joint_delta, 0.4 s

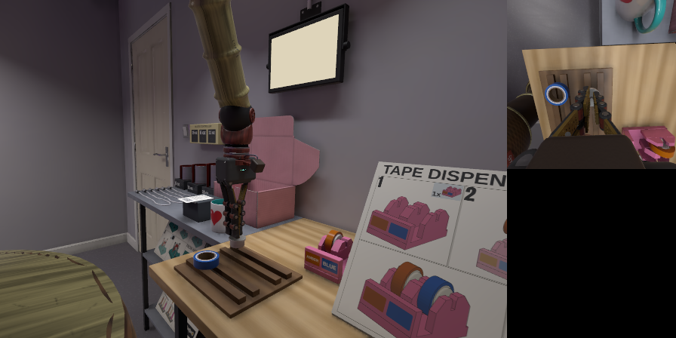R joints -28 21 35 89 0 34 -61, 527 265 83, 0 0 -100, 100 -2 0, 6. Torso joints 301. Base. Camera 131 -220 308, 68 73 -12, 73 -68 2

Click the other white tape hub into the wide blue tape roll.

R468423513576498492536494 B500500500
